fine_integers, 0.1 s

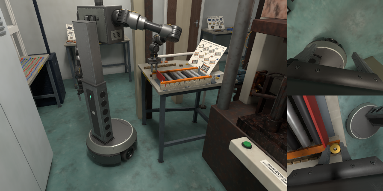R 308 -353 946, 0 -1 -100, -80 60 0, 29. L -20 385 562, 0 0 -100, 98 17 0, 110. Base. Camera -963 -1285 1549, 67 56 -48, 63 -77 -2
30806,-35282,94649,14072,-28053,64,2890,-2014,38458,56194,20173,24072,-59,11000,0,0,0

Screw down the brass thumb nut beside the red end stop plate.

30949,-35225,94641,15611,-27239,67,1913,-1989,38461,56193,20175,24074,-66,11000,4,0,0
